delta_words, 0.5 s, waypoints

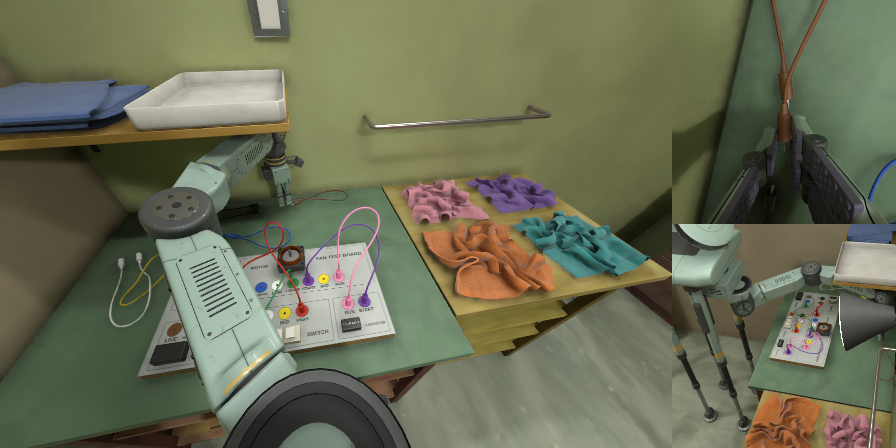R -183 473 628, -2 100 5, 48 6 -88, 13. Base. Camera 513, 0 69 73, 100 0 0

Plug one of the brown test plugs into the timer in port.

R left 3 down 15 near 56 tipnear 3 cw 7 tipright 1 close 2 B500500500
